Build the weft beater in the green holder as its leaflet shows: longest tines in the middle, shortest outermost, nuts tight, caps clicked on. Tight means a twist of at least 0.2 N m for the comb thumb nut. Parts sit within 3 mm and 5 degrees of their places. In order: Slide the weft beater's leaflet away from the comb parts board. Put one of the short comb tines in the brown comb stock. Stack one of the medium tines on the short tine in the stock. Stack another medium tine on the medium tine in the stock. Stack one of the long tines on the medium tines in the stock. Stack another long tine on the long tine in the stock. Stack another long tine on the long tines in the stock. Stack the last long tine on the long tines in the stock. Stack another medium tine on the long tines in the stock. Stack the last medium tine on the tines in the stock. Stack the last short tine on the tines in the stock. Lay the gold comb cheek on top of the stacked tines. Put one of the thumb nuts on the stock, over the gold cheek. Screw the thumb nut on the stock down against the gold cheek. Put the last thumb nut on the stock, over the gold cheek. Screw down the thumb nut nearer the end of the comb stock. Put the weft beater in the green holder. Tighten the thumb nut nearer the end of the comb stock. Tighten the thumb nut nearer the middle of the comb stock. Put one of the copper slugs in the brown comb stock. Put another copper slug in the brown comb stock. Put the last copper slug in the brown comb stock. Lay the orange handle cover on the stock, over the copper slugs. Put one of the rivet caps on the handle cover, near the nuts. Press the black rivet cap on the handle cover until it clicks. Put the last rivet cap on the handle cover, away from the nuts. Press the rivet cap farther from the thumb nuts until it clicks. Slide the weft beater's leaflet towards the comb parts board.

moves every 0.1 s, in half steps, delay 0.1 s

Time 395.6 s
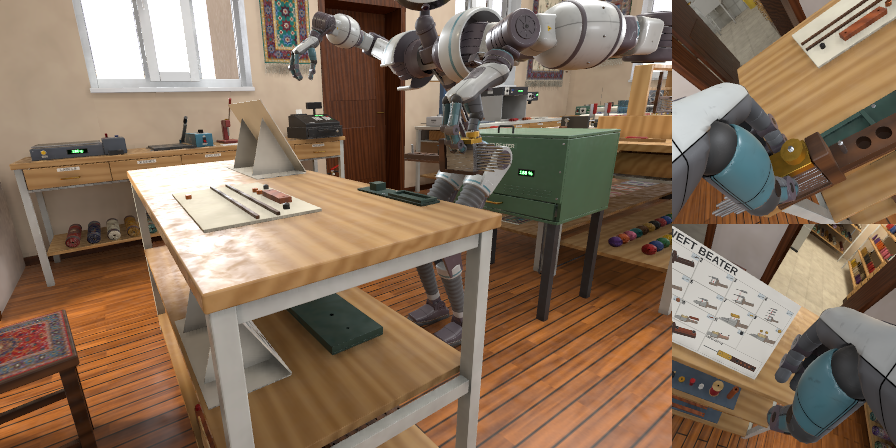C517 R471463704501600501408501460030t521533653i530583654m506583654e563420807 L570523462501600500586499551018t521462653i529424655m506423654e703468506

L419506524500502502500
L421506524500504502500
L427506523
L444502517
L464498511500502500500
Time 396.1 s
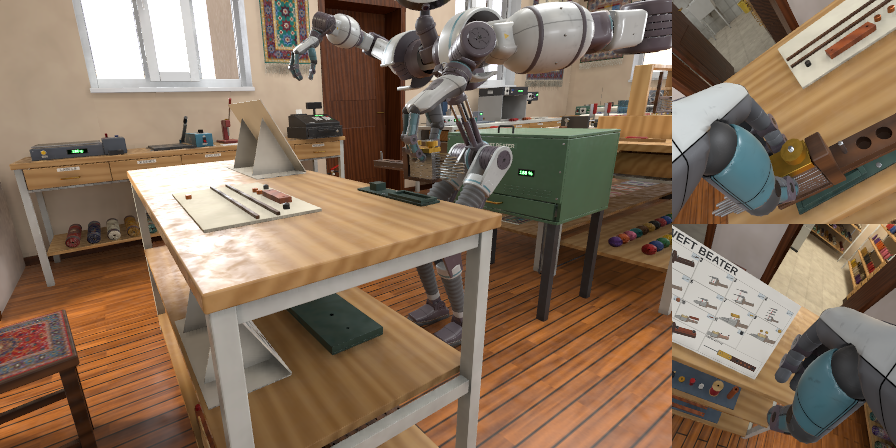C517 R471463704501600501408501460030t521533653i530583654m506583654e563420807 L548528468500600500587500549018t521462653i529424655m506423654e687463494

L485492505
hold
hold
hold
L500490502
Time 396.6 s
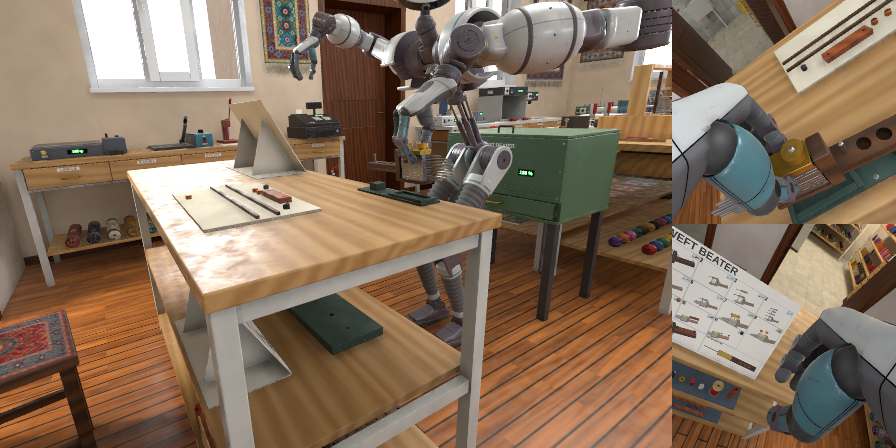C517 R471463704500600500409501460030t521533653i530583654m506583654e563420807 L545528469500600500588499548018t521462653i529424655m506423654e682462491

hold
hold
L501488504
hold
Lt505469488
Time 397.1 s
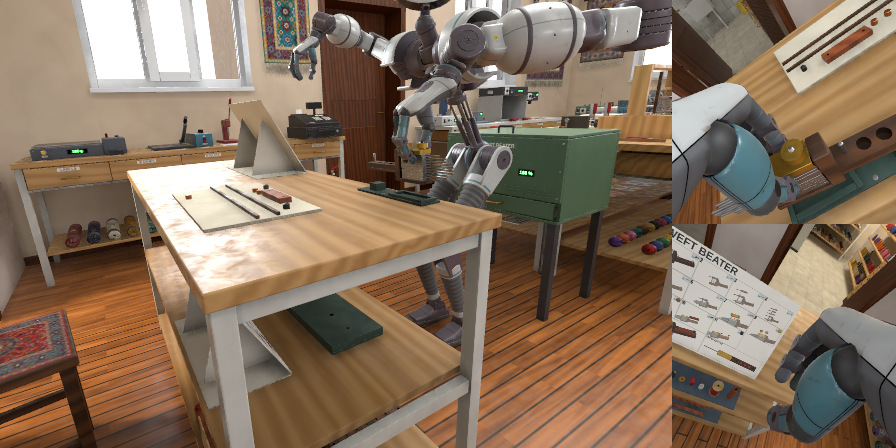C517 R471463704501600500408501460030t521533653i530583654m506583654e563420807 L545528469500600500588500548018t521462653i529424655m506423654e682462491

hold
hold
hold
L500496502500498502500
L502502502501494504500
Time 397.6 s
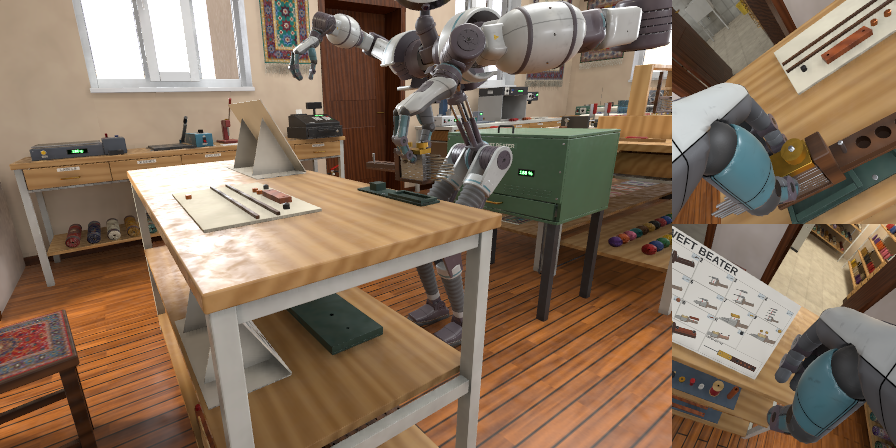C517 R471463704501600500408501460030t521533653i530583654m506583654e563420807 L545528469500600500588500548018t521462653i529424655m506423654e682462491

L503506504501494506500
L503506504502494508500
L503508504502494508500
L503510504501494506500
L502508502
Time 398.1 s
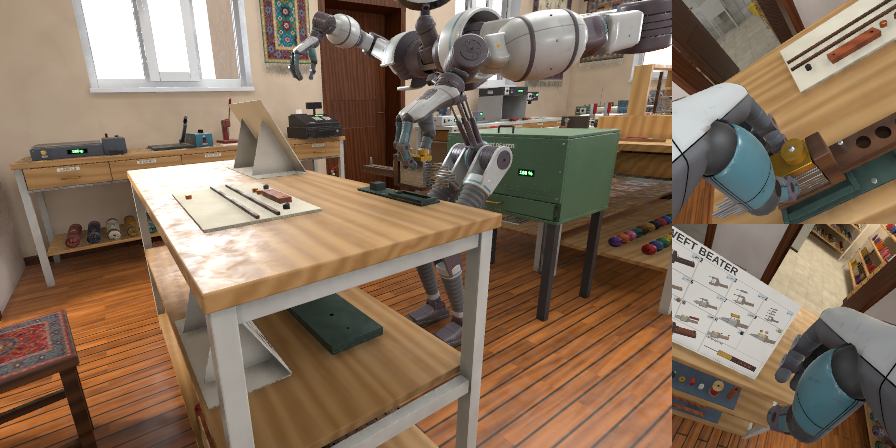C517 R471463704501600500408501460030t521533653i530583654m506583654e563420807 L545533470495600501585504553018t521462653i529424655m506423654e684463492

L500506502500498502500
hold
hold
hold
hold
